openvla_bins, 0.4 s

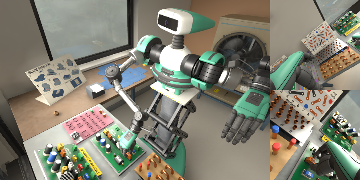R -36 339 811, -2 82 57, -72 38 -58, 5, tips 15 32 124, 16 61 125, 7 44 69, -10 41 62, -22 40 56. L 327 122 509, -1 82 58, 73 -39 56, 96, tips 15 12 123, 21 -106 124, 4 -106 125, -13 -107 122, -28 -104 102. Base. Camera 783, 0 -82 -57

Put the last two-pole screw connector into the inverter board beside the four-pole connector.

90 92 161 128 129 127 25 128 127 128 127 130 128 128 127 131 128 128 129 128 127 130 128 128 128 128 128 128 255 128 128 128 128 128 128 128 128 128 128 128 128 128 128 128 128 128 128
